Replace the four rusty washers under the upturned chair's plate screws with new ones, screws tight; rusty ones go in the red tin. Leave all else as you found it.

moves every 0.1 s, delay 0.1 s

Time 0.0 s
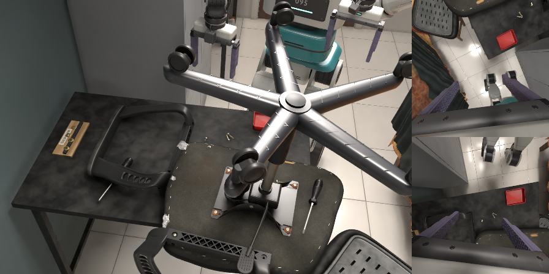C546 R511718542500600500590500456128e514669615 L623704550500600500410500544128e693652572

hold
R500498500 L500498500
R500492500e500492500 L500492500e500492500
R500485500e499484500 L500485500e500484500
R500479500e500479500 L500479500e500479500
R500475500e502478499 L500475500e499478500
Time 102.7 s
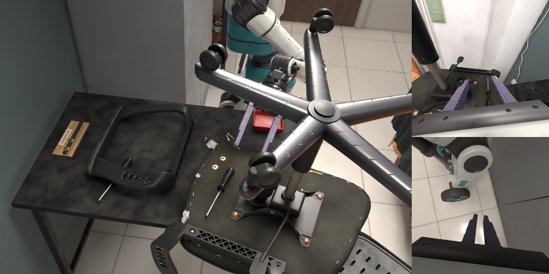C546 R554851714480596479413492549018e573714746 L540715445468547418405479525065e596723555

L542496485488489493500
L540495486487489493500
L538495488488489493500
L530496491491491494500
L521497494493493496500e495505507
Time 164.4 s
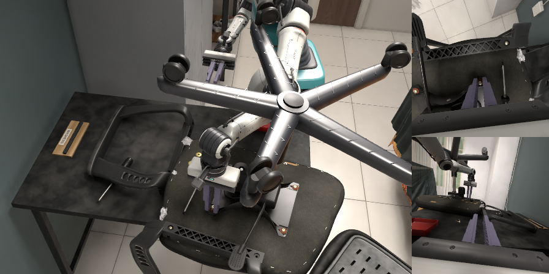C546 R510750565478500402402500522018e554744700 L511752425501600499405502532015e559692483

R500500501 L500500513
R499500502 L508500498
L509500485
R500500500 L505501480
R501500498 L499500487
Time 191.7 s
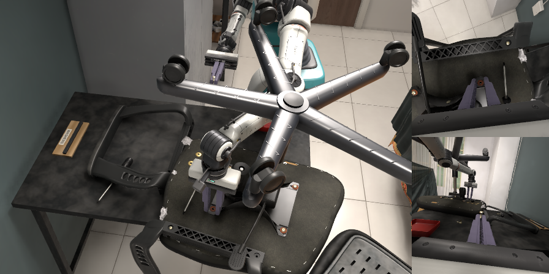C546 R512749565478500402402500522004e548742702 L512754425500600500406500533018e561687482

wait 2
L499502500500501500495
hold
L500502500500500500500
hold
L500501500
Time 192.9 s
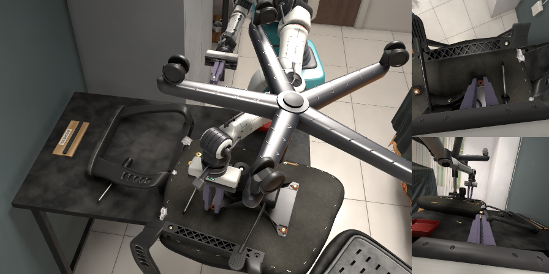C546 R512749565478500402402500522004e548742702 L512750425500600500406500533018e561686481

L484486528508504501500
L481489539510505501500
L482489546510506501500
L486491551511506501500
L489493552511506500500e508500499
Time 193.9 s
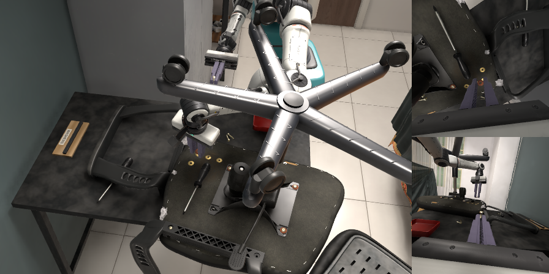C546 R512749565478500402402500522004e548742702 L500742475504595532415487551018e566686481

L501500511e503496499
hold
L500500500
hold
L501500502500501500500
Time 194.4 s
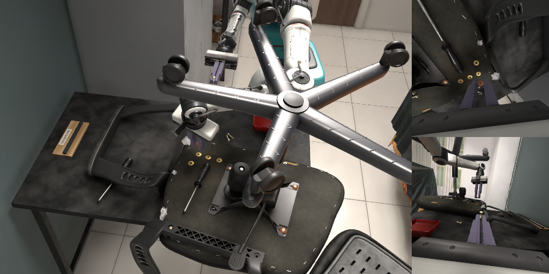C546 R512749565478500402402500522004e548742702 L500742477505594534415485551018e567685480

L503502517503504498500
L506503534505507497500
L511505545506511496500
L517507549506513495500
L523510548506514494500
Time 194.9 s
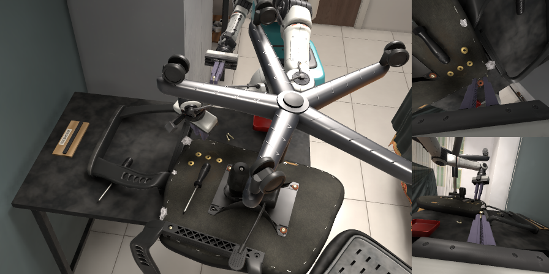C546 R512749565478500402402500522004e548742702 L505744496516590540424486563018e568686481

L528511545505515494500
L532512542504516494500
L536514538503516494500
L539515534502516494500
L540516531502517495500
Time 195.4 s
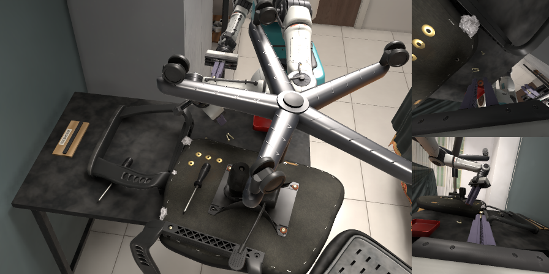C546 R512749565478500402402500522004e548742702 L523752518538585537444489582018e571686481

L542516529501517495500
L544515527501517495500
L545515524501517494500
L546514522501517494500
L548512519500517494500
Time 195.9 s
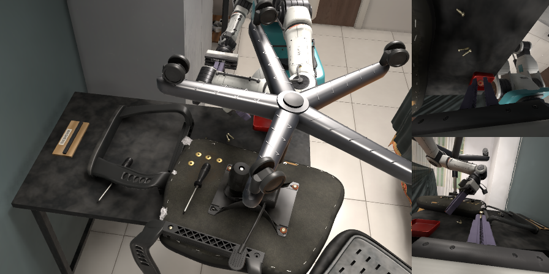C546 R512749565478500402402500522004e548742702 L547760533556580522473492596018e573690481

L548511516500516494500
L540508510500512494500
L528504506499509495500
L515502503
hold
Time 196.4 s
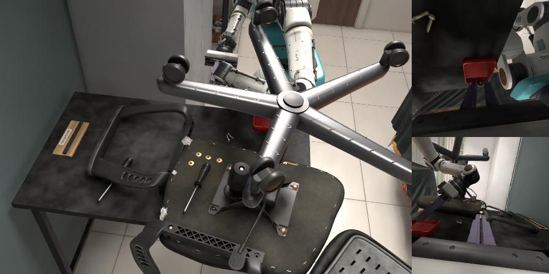C546 R512749565478500402402500522004e548742702 L566764539566574508493494600018e574696483

hold
hold
L499505500
L499510500
L499513501501500500500
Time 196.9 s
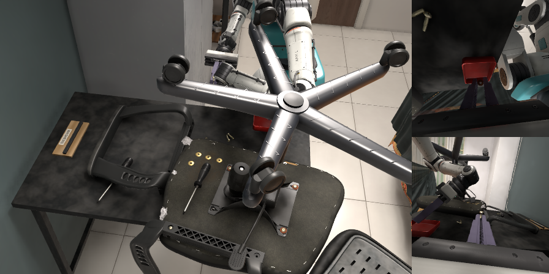C546 R512749565478500402402500522004e548742702 L566766539566574509493494600018e575697483

L499514501
L499512501
L500508500
L499504500
hold
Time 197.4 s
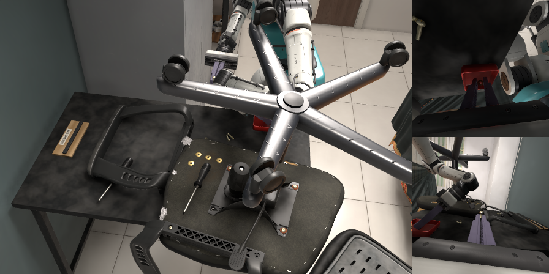C546 R512749565478500402402500522004e548742702 L565771539566574509493494600018e575701485

L500500500
hold
L500500500500500500510
L500500500500500500508
hold
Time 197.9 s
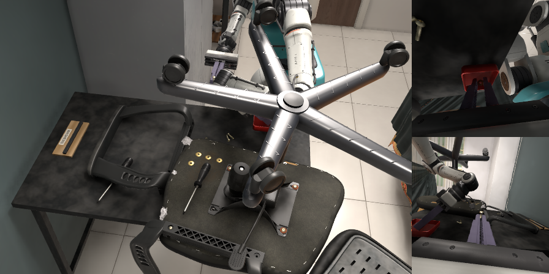C546 R512749565478500402402500522004e548742702 L565771539566574509493494600019e575701485

hold
hold
hold
L500497500
L500485500
L497474499500500501500
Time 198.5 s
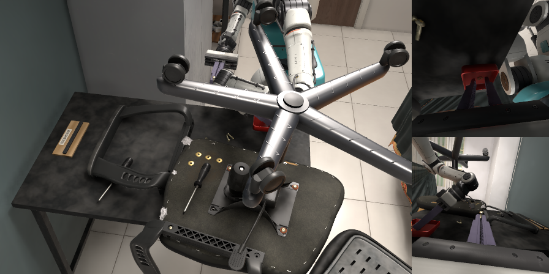C546 R512749565478500402402500522004e548742702 L566771539566574509493494600026e575701485

L484477496502502505500
L470484493505504509500
L460485488506504511500
L455483484506504512500
L454482481505505513500
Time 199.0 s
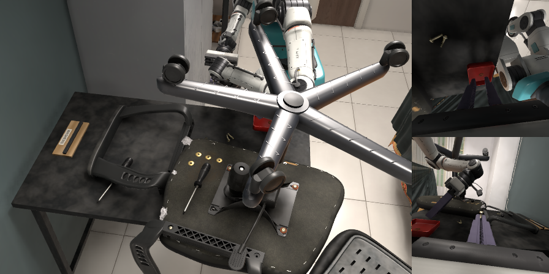C546 R512749565478500402402500522004e548742702 L554760536557581511499488599026e573691482

L455483478504505513500
L456484476504505512500
L457484474503506512500
L458486471502506512500
L459487469501505511500
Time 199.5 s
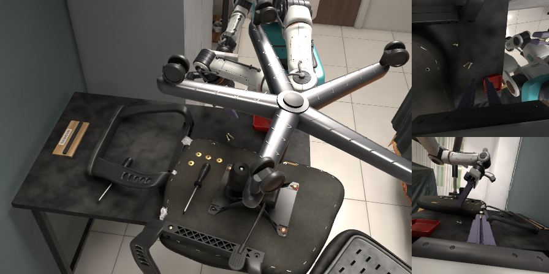C546 R512749565478500402402500522004e548742702 L527749521536592513514481597026e570684480

L460490467501505511500
L462492464500505512500
L464495461499505511500
L467497458498505511500
L471501456497504510500
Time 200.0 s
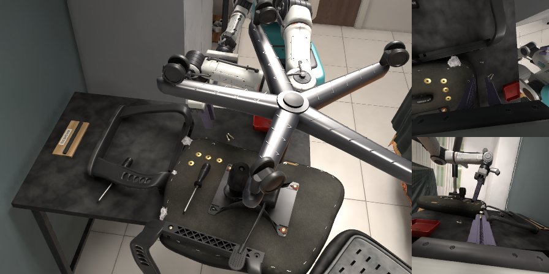C546 R512749565478500402402500522004e548742702 L506745501517598512527484595026e568685480

L475503453496503509500
L479506451495502508500
L484508451494501507500
L490508459494501506500
L495506470495500504500
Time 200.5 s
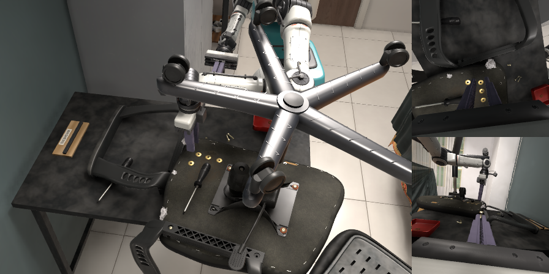C546 R512749565478500402402500522004e548742702 L495747475503600504533495594026e568685480

L498504484
L499502495498500500500
hold
hold
hold
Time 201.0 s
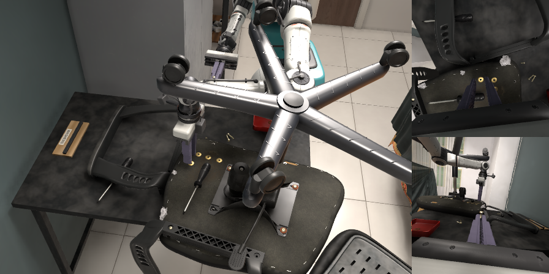C546 R512749565478500402402500522004e548742702 L494748469500600500533500594026e568685481

hold
L500505501
L500510501500500501500
L500511501
L500508500
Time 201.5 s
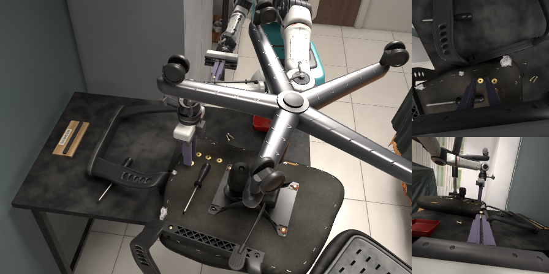C546 R512749565478500402402500522004e548742702 L494752470500600500533500594026e569685480

L499507500
L500506500
L500504500
L500503500
L500503500
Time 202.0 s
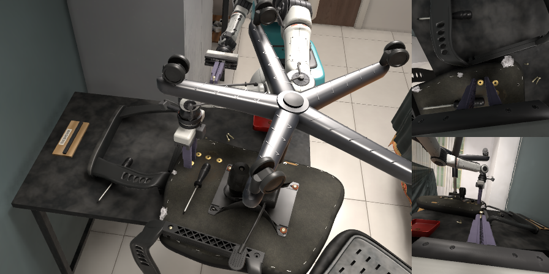C546 R512749565478500402402500522004e548742702 L494754470500600500533500594026e568686481

hold
L500503500
hold
hold
L500503500500500500488
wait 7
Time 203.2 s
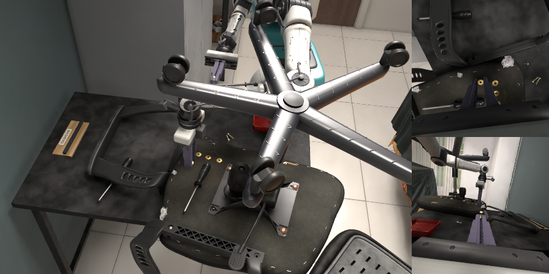C546 R512749565478500402402500522004e548742702 L494754470500600500533500594017e568687481

hold
L500503499500500500495
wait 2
L500501500
L500498500
L500493500
L500486500
L501484499500497499500
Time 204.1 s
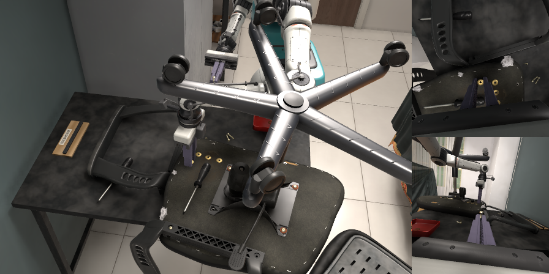C546 R512749565478500402402500522004e548742702 L494751469500600500533500594017e569685480

L504488497499491497500
L506491495498486496500
L507491494497484495500
L507491493497483495500
L506492491497482496500
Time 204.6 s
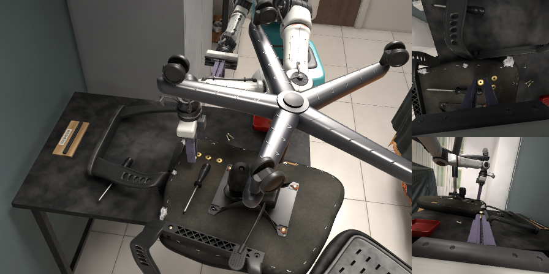C546 R512749565478500402402500522004e548742702 L497745467507600497508502600017e566686481

L506493490498482497500
L505494489498482498500
L505496488499482499500
L505497487500481500500
L504498486501481502500
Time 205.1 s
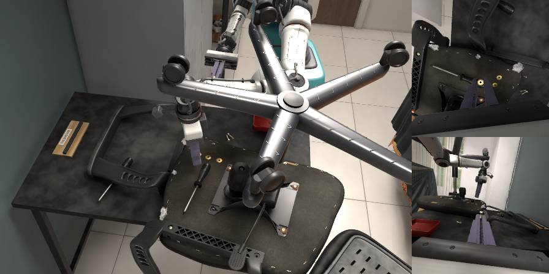C546 R512749565478500402402500522004e548742702 L500742461511599499473504596017e564687481

L503499485501482503500
L504500483502483503500
L504501482503482503500
L504503480503482503500
L505504478502482503500
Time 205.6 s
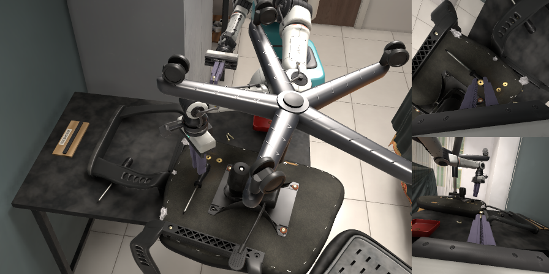C546 R512749565478500402402500522004e548742702 L502742452505600505444498583017e565686481

L506505476501482502500
L507505474501482502500
L508506473500482501500
L509506470498482500500
L509507469496482500500
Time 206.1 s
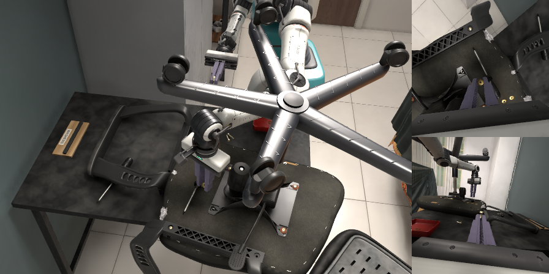C546 R512749565478500402402500522004e548742702 L507746436499600508417495556017e562686481

L509508468495482499500
L509507470495484499500
L507505477495488499500
L504503486496493499500
L502501494
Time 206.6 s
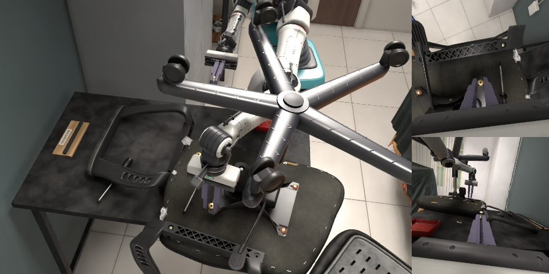C546 R512749565478500402402500522004e548742702 L511749424499600501406499534017e558686482

hold
L499500500
hold
hold
L501503504
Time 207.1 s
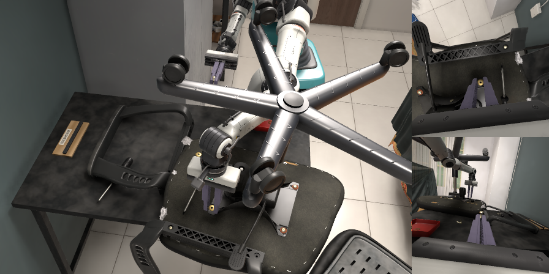C546 R512749565478500402402500522004e548742702 L511749423500600500406500533017e557686482

L502506507500499499500
L503507506
L502507503501500500500
L501505501
L500504501
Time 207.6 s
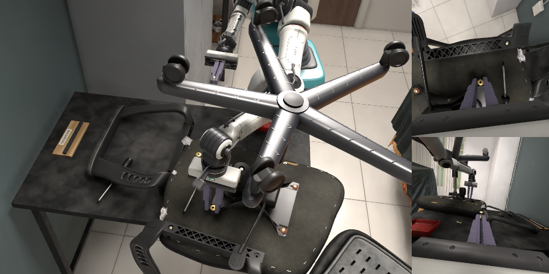C546 R512749565478500402402500522004e548742702 L512752425500600501405500533017e560688482

hold
L500501500
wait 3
L500501500
hold
L500502500
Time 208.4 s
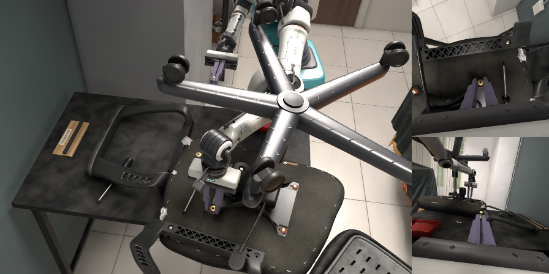C546 R512749565478500402402500522004e548742702 L512753425500600501405500533017e560688482

L500502500
hold
hold
R498500484 L500502500500500500510
R496500468 L500502500500500500504
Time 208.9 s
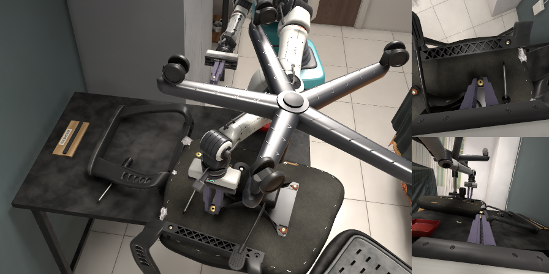C546 R512749562478500402402500522004e547743700 L512754425500600500405500533017e560688482

R495500458
R494500455 L501501499
R494500453 L501499499
R494500453 L500495500
R494500453 L500489500
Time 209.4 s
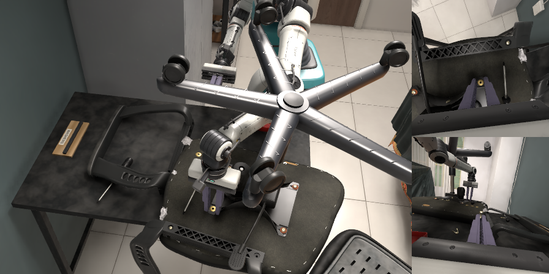C546 R509749537478499402402500522004e542745676 L512753425500600500405500533021e560688482

R494499455 L499485502
R495499463 L493486513500499499500
R497500474 L486487525499499497500
R498501487 L483487536499499497500
L482488542500499498500
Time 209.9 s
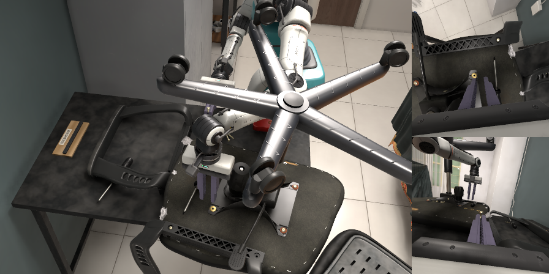C546 R507749520478500402402500522004e542742659 L507746432503600499405503531021e562687481

L484491545501499498500
L486494548501499499500
L488496549e508497498
L491497549e507496498
L494499550501499500500e508492498
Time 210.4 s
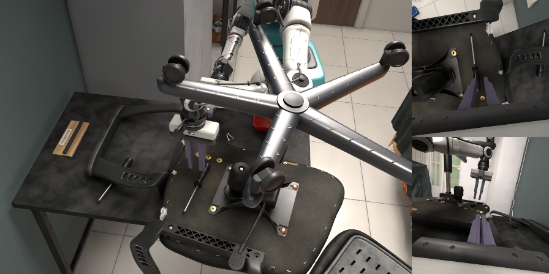C546 R507749520478500402402500522004e542742658 L499742460505600498405505530021e567686481

L497501550e507491498
L500501550501499501500e506492498
L502502550e505496499
L504501550502499501500e504496499
L506500550502498501500
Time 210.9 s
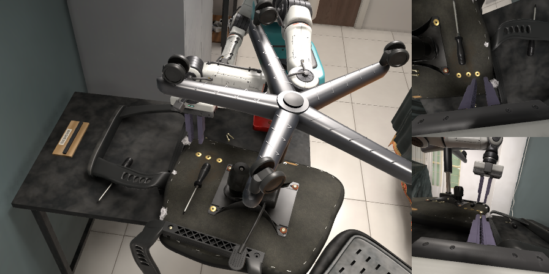C546 R507749520478500402402500522004e542742658 L499742488504600498404504528021e570683480

L509500549501497501500
L511498549501497501500
L513496548502497502500
L513495545502497502500
L512495537501498501500
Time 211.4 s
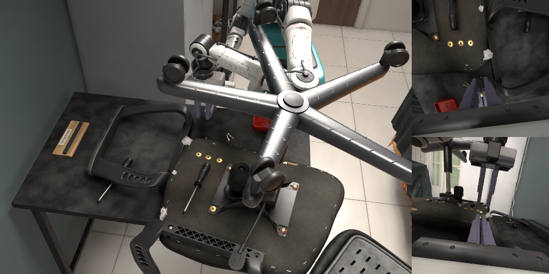C546 R507749520478500402402500522004e542742658 L505741514501600499403502523021e570684480

L508495526501498501500e496504501
L504497513
L501499504
hold
hold
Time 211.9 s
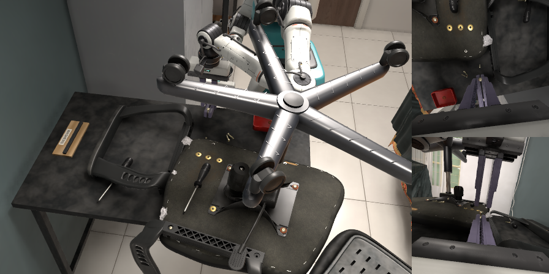C546 R507749520478500402402500522004e542742658 L507739521500600500402500521021e569686481

L501505500501501500500
L501510500501501501500
L500510500
L500508500
R500500500 L500506500
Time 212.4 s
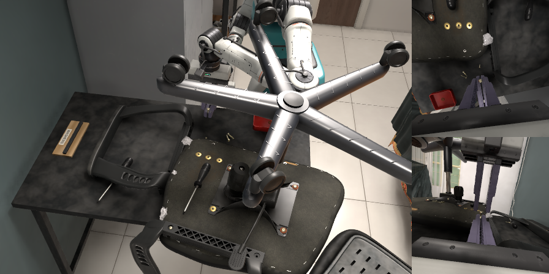C546 R507749520478500402402500522004e542742658 L508743522500600501402499522021e571684480

L499504499
L499502500
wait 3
L500500500500500500485
hold
hold
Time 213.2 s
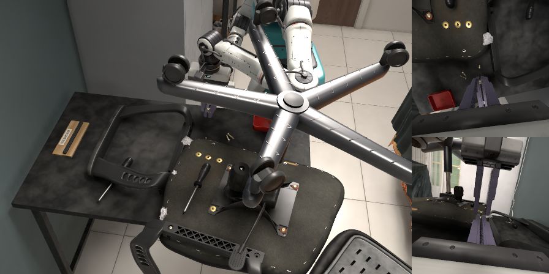C546 R507749520478500402402500522004e542742658 L508745521500600501402499522021e571684480

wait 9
R500500500500500500514
hold
hold
hold
hold
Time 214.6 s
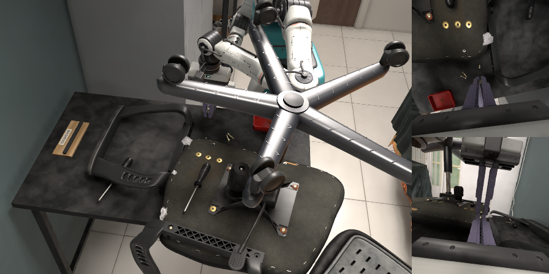C546 R507749520478500402402500522012e542742658 L508745521500600501402500522011e571684480

hold
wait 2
L500494500
L500484500
L498483492500500499500
L492491478500501497500
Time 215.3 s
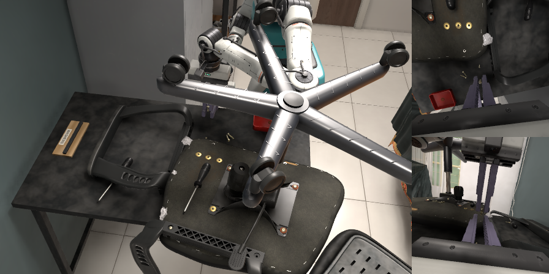C546 R507749520478500402402500522018e542742658 L507741521499600501402499522011e570684480

R501500508 L488498464499502495500
R503501522 L487500456499502495500
R504500536 L489500453499502496500e497497500
R505500544 L491500452498501497500e498492499
R505500546 L493501450498501498500
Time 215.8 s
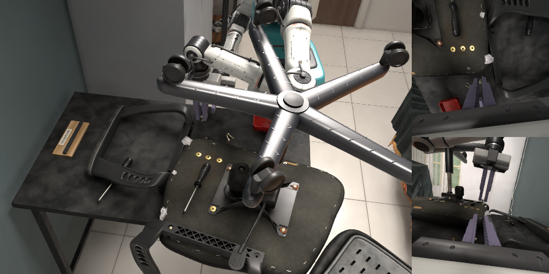C546 R508749531478500402402500522018e541744673 L502739500508600501404507525011e568683480

R506500547 L495501450498501498500
R506500547 L498501450
R506500547 L499501450499501499500
R506499542 L501501449
R503499532 L503502450499501500500
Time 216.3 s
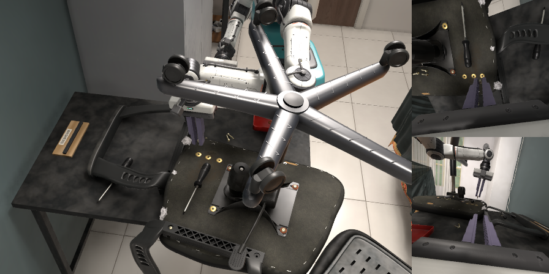C546 R511749557478501402402500522018e546743698 L500739472511599500404510527011e567683480

R502500520 L505503451499502501500
R501500508 L506505451500503502500
L507506451500503503500
L509508452500502503500
L511510453499502504500
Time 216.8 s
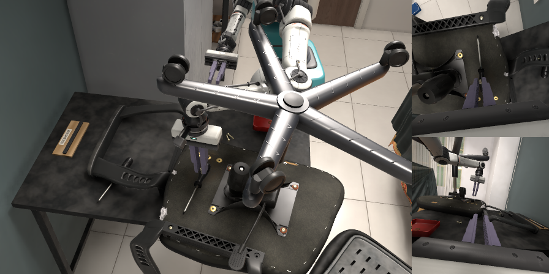C546 R512749565478500402402500522018e548742702 L504742446508600502405507531011e564684481

L512513454499502505500
L512513459499502504500
L510512469498501504500
L506508481
L503503491
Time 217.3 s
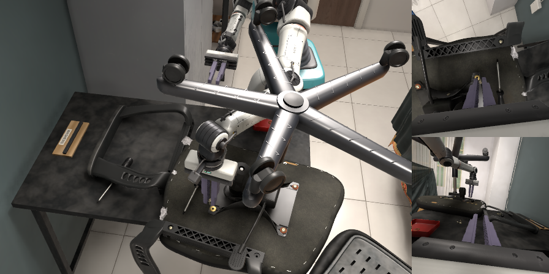C546 R512749565478500402402500522018e548742702 L511748425500600501406500533011e559685482

hold
L499500500500500500500
L500500500
hold
L501501501
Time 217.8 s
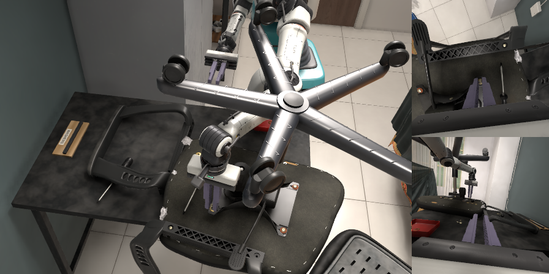C546 R512749565478500402402500522018e548742702 L511749424500600501406500533011e559685482

L502501505
L502501506
L502502503
hold
L500502500
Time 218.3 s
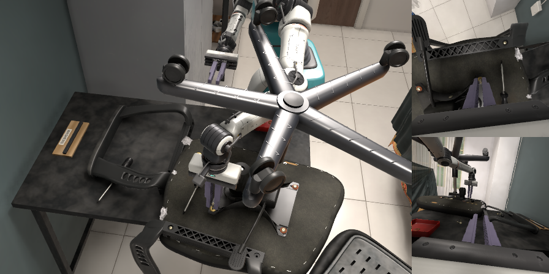C546 R512749565478500402402500522018e548742702 L512749426500600501406500533011e562685481

hold
L500500500499500500500
L500500500
hold
hold
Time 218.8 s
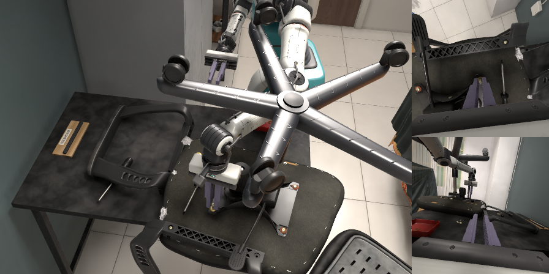C546 R512749565478500402402500522018e548742702 L512750426500600500406500533011e563685481

hold
L500501500
L500502500
L500502500
L500502500
L500502500
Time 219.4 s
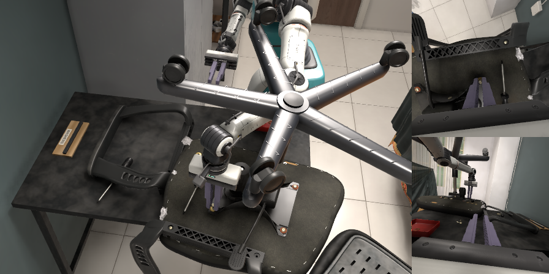C546 R512749565478500402402500522018e548742702 L512751426500600500406500533011e563685481

L500502500
hold
hold
hold
hold
